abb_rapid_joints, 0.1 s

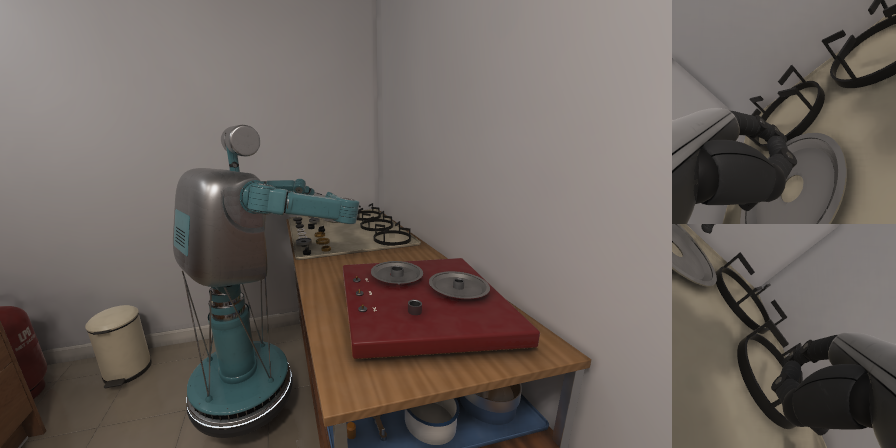R joints 88 35 -87 102 -160 64 -116, 653 -118 71, 38 -9 -92, 90 27 34, 0, tips 32 78 95, 29 110 121, 5 40 64. L joints 89 37 -81 81 52 -45 39, 707 163 68, 19 -10 -98, -94 28 -22, 0, tips 33 -78 95, 29 -109 121, 5 -40 64. Torso joints 194. Base. Camera -402 -1226 529, 62 73 -29, 75 -66 -5
T_ROB_R: MoveAbsJ [87.6,34.9,-86.8,102.4,-159.5,64.3,-116.0], vmax, fine, tool0;
T_ROB_R: g_MoveTo 0.0;
T_ROB_R: Set_thumb [32.4,77.8,94.8];
T_ROB_R: Set_index [28.8,110.1,121.3];
T_ROB_R: Set_middle [5.3,39.9,64.0];
T_ROB_L: MoveAbsJ [88.9,36.6,-80.9,81.0,51.7,-44.9,39.3], vmax, fine, tool0;
T_ROB_L: g_MoveTo 0.0;
T_ROB_L: Set_thumb [33.2,-78.2,94.6];
T_ROB_L: Set_index [29.1,-109.4,121.2];
T_ROB_L: Set_middle [5.2,-40.4,64.0];
Set_torso [193.5];
Set_base [0.0,0.0,0.0];

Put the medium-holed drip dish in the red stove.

T_ROB_R: MoveAbsJ [87.6,25.1,-87.2,92.5,-160.0,63.3,-116.3], vmax, fine, tool0;
T_ROB_R: Set_thumb [32.3,77.8,94.8];
T_ROB_R: Set_index [29.1,109.8,121.2];
T_ROB_R: Set_middle [5.3,39.9,63.9];
T_ROB_L: MoveAbsJ [88.5,39.0,-79.9,74.7,57.8,-42.3,31.9], vmax, fine, tool0;
T_ROB_L: Set_thumb [33.2,-78.1,94.5];
T_ROB_L: Set_index [29.9,-110.2,121.5];
T_ROB_L: Set_middle [5.2,-39.6,63.8];
Set_base [-0.2,-0.2,0.0];
